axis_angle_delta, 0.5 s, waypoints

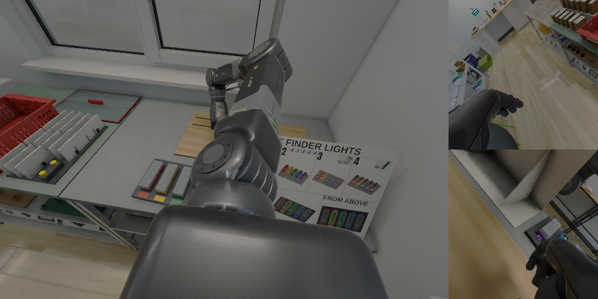R 96 -661 80, 1 0 -100, -32 95 0, 27, tips 16 18 107, 16 76 108, 6 44 74, -10 40 66, -22 40 59. L 517 139 524, 0 0 -100, -100 0 0, 96, tips 15 12 123, 21 -106 124, 4 -106 125, -13 -107 122, -28 -104 102. Base. Head -81 47. Camera 23 -82 602, 7 -67 -74, -99 -15 4

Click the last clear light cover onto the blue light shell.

right position: -8.0 -6.1 -0.6; rotation: -0.01 0.01 1.00 43.6; gripper: 2.7; thumb: 0.0 -0.1 0.0; index: 0.0 0.0 0.0; middle: 0.0 0.0 0.0; ring: 0.0 0.0 0.0; little: 0.0 0.0 0.0
left position: 0.0 0.0 0.0; rotation: -0.40 0.91 0.08 0.1
base: 0.0 0.0 0.0
